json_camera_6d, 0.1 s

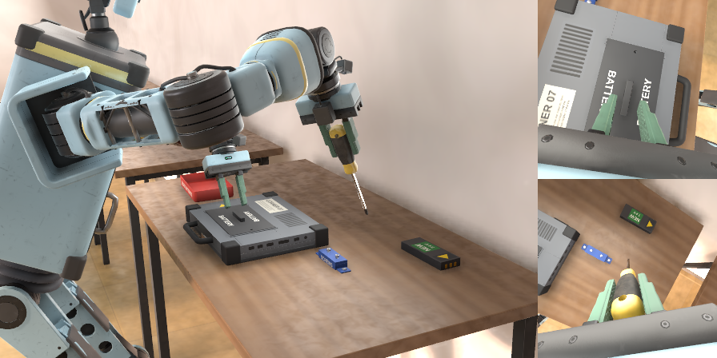R 146 -59 1259, 35 83 44, 87 -11 -48, 33. L -82 56 1616, 23 95 -21, -92 15 -35, 32. Base. Camera 584, -5 -96 -28
{"right": {"position": [0.146, -0.059, 1.259], "rotation": [0.353, -0.548, 0.758, 0.867, -0.112, -0.485], "gripper": 0.033}, "left": {"position": [-0.082, 0.056, 1.616], "rotation": [0.306, -0.271, -0.913, -0.924, 0.147, -0.353], "gripper": 0.032}, "base": [0.000, 0.000, 0.000]}

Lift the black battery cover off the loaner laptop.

{"right": {"position": [0.146, -0.059, 1.259], "rotation": [0.353, -0.548, 0.758, 0.867, -0.112, -0.485], "gripper": 0.000}, "left": {"position": [-0.079, 0.071, 1.614], "rotation": [0.308, -0.271, -0.912, -0.923, 0.148, -0.355], "gripper": 0.032}, "base": [0.000, 0.000, 0.000]}
